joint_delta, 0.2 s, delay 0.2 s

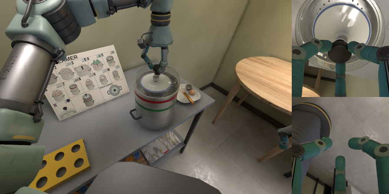R joints 127 71 -113 128 -111 114 -52, 349 -346 217, 0 0 -100, -36 -93 0, 30, tips 0 -23 146, 20 12 146, -20 12 146. L joints 114 18 -96 75 -109 120 111, 542 81 307, -1 0 -100, -9 100 0, 31, tips 0 22 145, 21 -11 146, -22 -12 146. Torso joints 380. Base. Head 14 44. Camera 104 18 569, 70 17 -70, 24 -97 0

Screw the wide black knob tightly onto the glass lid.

R500499500499500500500501t500500500i500500500m500500500 L510499476501526476210485t500476487i468517479m531517480
